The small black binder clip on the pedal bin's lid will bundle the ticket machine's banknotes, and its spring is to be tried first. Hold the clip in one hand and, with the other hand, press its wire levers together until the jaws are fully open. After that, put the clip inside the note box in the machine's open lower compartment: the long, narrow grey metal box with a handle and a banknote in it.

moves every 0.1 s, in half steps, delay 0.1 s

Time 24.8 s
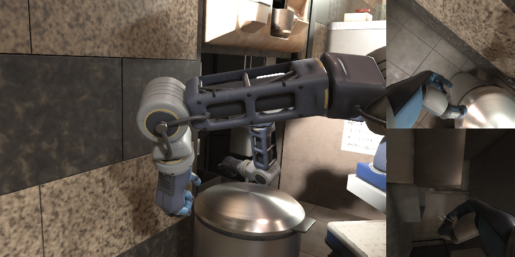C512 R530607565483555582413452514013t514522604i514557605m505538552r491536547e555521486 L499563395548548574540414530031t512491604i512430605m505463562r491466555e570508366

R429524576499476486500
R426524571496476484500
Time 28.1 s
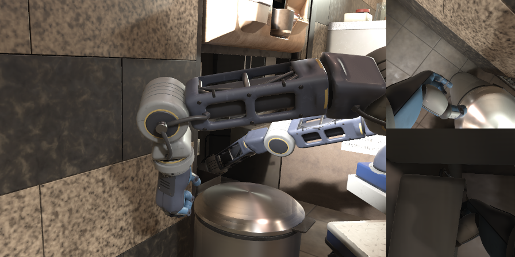C512 R490637586479574564403493476028t513511604i513568605m505536562r491534555e574559515 L499563395548548574540414530031t512491604i512430605m505463562r491466555e570508366

R510460510505508511500
R516448509506510517500
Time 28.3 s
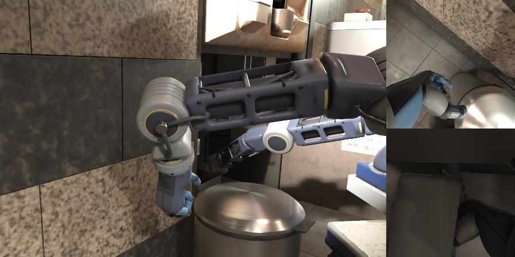C512 R491633587478572565403490479028t513511604i513568605m505536562r491534555e571553515 L499563395548548574540413530031t512491604i512430605m505463562r491466555e570508366

R524450507506512519500
R522460505506510515500
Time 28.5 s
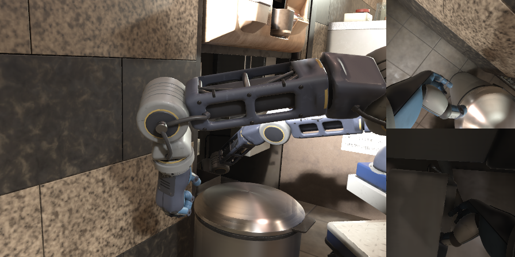C512 R494628587476569568403483482028t513511604i513568605m505536562r491534555e568546512 L499563395548548574540413530031t512491604i512430605m505463562r491466555e570508366

R511478504
hold
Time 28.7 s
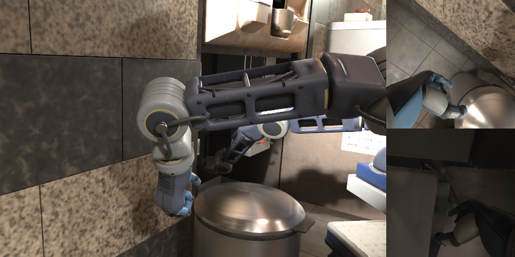C512 R495625588475568569403481484028t513511604i513568605m505536562r491534555e566543511 L499563395548548574540413530031t512491604i512430605m505463562r491466555e570508366

hold
R504496499500502502500
